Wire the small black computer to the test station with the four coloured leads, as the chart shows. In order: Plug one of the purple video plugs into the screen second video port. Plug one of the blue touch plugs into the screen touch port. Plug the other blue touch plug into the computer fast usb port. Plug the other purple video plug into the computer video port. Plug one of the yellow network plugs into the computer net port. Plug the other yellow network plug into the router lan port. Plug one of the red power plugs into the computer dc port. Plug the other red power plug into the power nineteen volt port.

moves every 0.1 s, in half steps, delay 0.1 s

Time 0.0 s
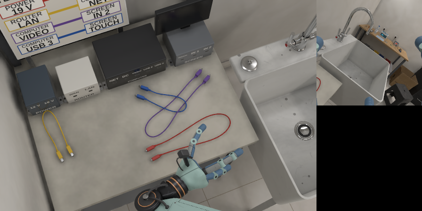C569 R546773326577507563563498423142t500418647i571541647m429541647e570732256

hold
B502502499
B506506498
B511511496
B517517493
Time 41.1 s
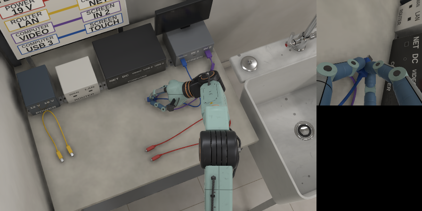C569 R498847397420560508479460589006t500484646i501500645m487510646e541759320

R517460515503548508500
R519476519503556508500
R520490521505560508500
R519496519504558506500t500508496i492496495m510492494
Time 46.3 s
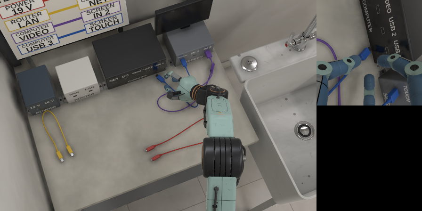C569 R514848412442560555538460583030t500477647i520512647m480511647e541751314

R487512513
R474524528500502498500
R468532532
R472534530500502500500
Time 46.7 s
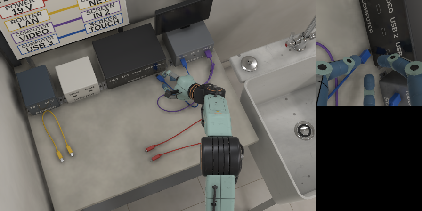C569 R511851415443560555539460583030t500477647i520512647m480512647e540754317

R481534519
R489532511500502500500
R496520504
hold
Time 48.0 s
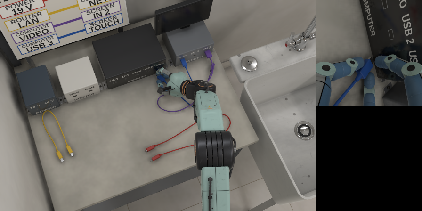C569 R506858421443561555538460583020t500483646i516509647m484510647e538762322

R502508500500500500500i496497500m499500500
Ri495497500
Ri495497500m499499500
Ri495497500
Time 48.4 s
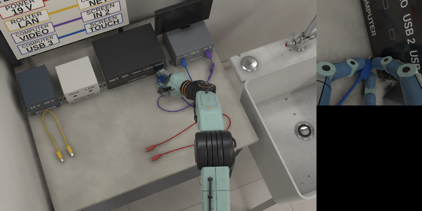C569 R506859421442560555538460583016t500484645i511506647m485511646e538762322

Ri495497499
Ri495497499
Rt500500501i497498498m502497499
Rt500504499i493496495m507494496
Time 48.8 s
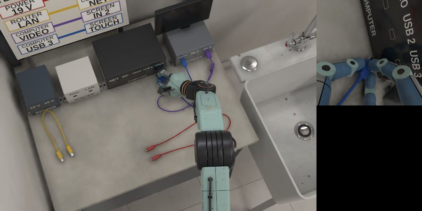C569 R506859421442560555538460583011t500484645i506503646m485511646e538762322

Rt500508497i489494492m512491493
Rm513491493
Ri492495495m511491494
R504502500
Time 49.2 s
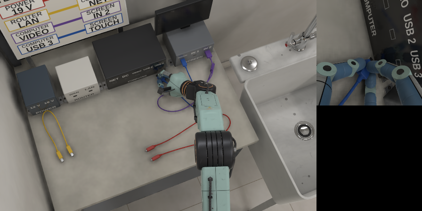C569 R506859421442560555538460583007t500485645i504502644m487510645e538762322

R502498500i492496495
R502494500t500508496
R500484500t500507497i494498497m507492496
R500476500t500505498i497499499m505493497
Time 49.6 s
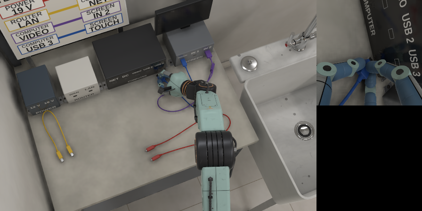C569 R507858421443561555538460583007t500485645i503501644m488510645e538762322

R500470500t500505497
R502468500m506492496
R502480500
R500494500
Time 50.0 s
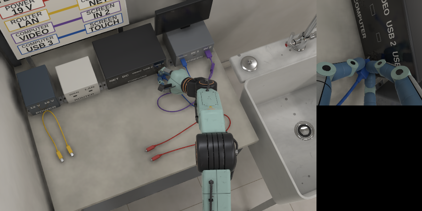C569 R507852421443561555538460583008t500484645i503501644m487509646e538758320

Rt500506497i498500499
hold
R500498498
R502484494502508502500
R503468488504516504500
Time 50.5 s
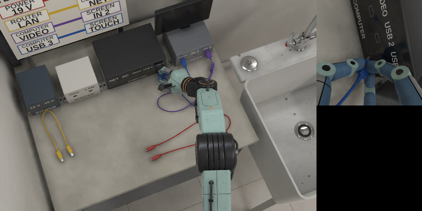C569 R507851421443560556539460583008t500484645i503501644m486509646e538758319

R506470475508530505500
R508482467511542509500i499499499
R506496471511546507500
R505504484510544505500t500508496i497498498m508491494
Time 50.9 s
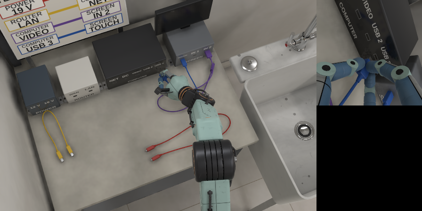C569 R508845416456553572560458568008t500484645i503501644m487509646e535749312

R496512506506530504500t500509496i496498498m509490494
R490516525504516502500t500510495i495498497m510490493
R492512523t500508496i498499499m508491495
Rt500507497i499500500m505492496
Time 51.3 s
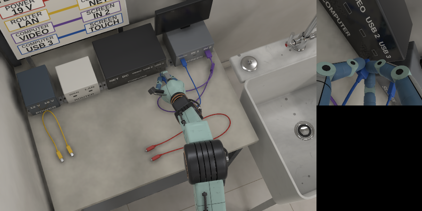C569 R508848418469550581572457554007t500484645i503501644m487509646e530749311

hold
hold
R497500508502502500500m507491495
R495498512504502500500t500508496i498499499m508491495
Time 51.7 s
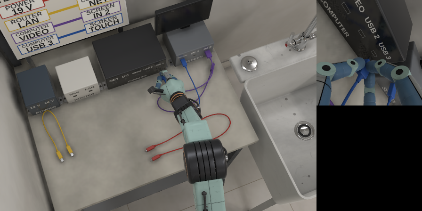C569 R508848418469549582572456553008t500484645i503501644m486509646e530750312

R495498512
R495500510t500509496
R497500508
R497500508
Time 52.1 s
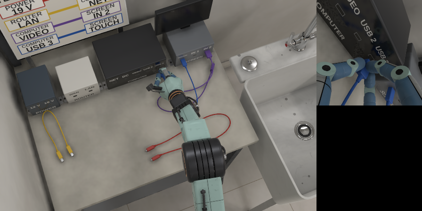C569 R507848421470548582573455552008t500484645i503501644m486509646e529751313

R497498508498500498500
R497498508
R497500508504500502500i498498499m509490494
R495504508512500505500t500510495i497498498m511489493
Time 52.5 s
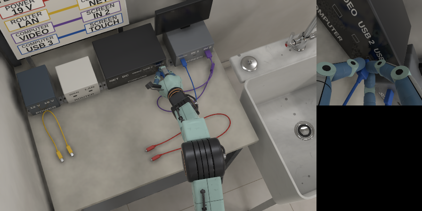C569 R506848422470548583573455552007t500484645i503501644m486509646e529752314

R495504508506500504500t500512494i496497497m512488492
R497500508498500498500i496497497m513488491
R497498508496500498500
Ri496498498
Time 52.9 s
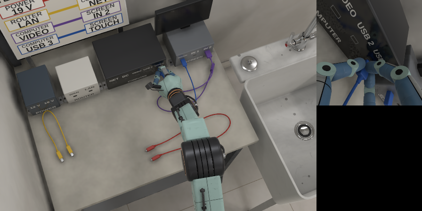C569 R506848423470547583573455552006t500485645i502500644m487508645e529753314

hold
hold
R497502510t499513493i496497498m513487491
R495502512t499514493
R493502513t499513493
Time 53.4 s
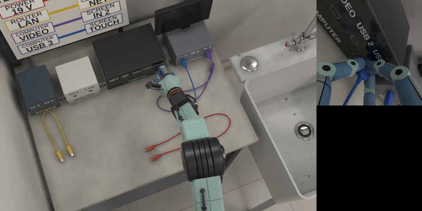C569 R506848423470547583573455552006t500485645i502500644m487508645e529753314

R493504515t499513493
R493504517
R493504517
R495502512
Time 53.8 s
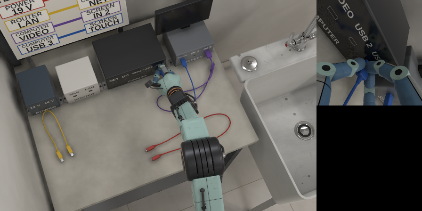C569 R505848424470547583573455552006t500484645i502500644m486508645e529754315

R495500512
hold
R493502515
hold
Rt500511496i489495492m516492492
hold
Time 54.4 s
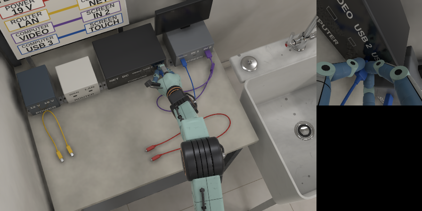C569 R505848425470547583573455552006t500484645i502500643m486507645e529754315

hold
R498498504t500508496i494497496m511492494
R500494498t500503498i499499499m503497498
R500492498t500499500i502501501m499500500
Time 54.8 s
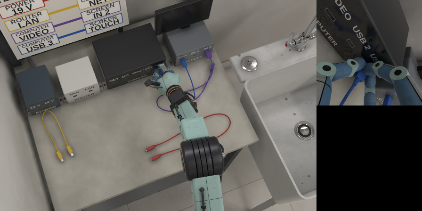C569 R505847425470547583573455552006t500484645i499499641m487509645e529754315

Rt500497500i505502502m497501500
Rt500496500i506503502m497501500
R502500498
R505498492t500500499
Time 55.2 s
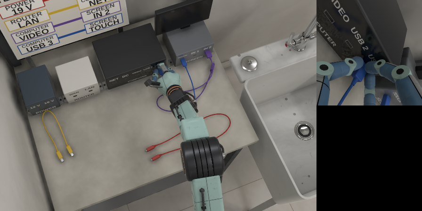C569 R505846425470547583573455552012t500480645i503500643m484510645e529753314

R507494481t500501500i509506501
R512488471t500500501i512508503
R514484467498502500500t500501502i509506504m502498501
R516488475494516506500t500502501
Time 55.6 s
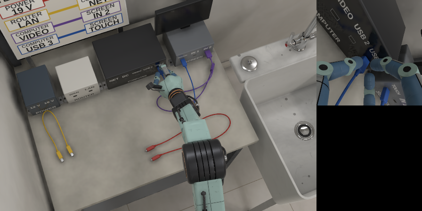C569 R507844420470547583573455552020t500480646i512506644m483510646e529750312

R519494485489536515500t500503501m503498501
R523496486484552521500t500503499i495498498m503498498
R527496484482560527500t500501500i499500500m501500500
R527498482482562531500t500501500
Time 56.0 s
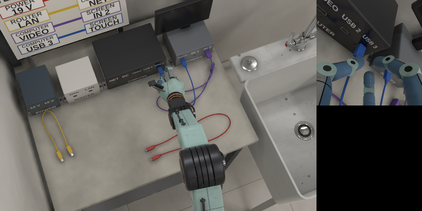C569 R512843416488552585590470531016t500483646i513507646m486508646e528745307

R527498484484562531500
R527498488486560531500
R529498490487564537500
R529500490489568541500
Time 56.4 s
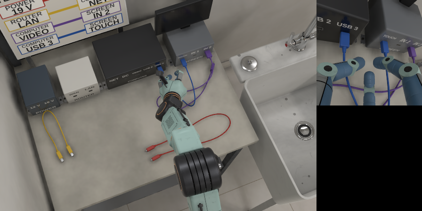C569 R518842413511561579599496489016t500484647i514508647m486509647e525743303

R529502490493568543500
R531502490495568544500
R531500490499568546500
R531500490503568546500
